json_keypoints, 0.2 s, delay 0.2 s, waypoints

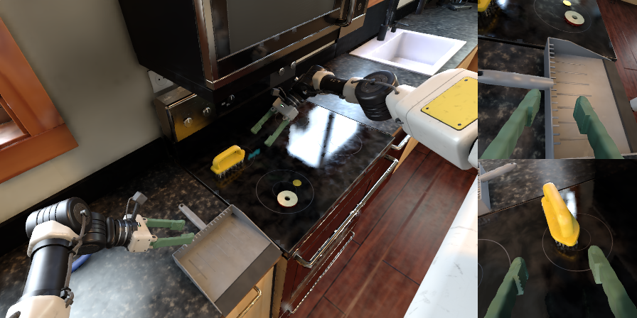R 753 -384 97, 19 77 -61, 97 -24 0, 82. L 626 93 95, -21 -75 -63, -98 15 15, 46. Camera 197 243 759, 54 -49 -68, -70 -71 -5
{"right": {"points": [730.6, -475.9, 170.3, 703.6, -371.8, 96.6, 802.6, -396.1, 96.6]}, "left": {"points": [651.5, 183.3, 170.1, 593.9, 98.2, 99.9, 658.2, 88.2, 90.2]}}

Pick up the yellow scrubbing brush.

{"right": {"points": [744.4, -447.8, 170.3, 717.2, -343.9, 96.4, 816.4, -367.8, 96.8]}, "left": {"points": [644.4, 175.8, 140.3, 586.9, 90.8, 69.9, 651.2, 80.8, 60.2]}}
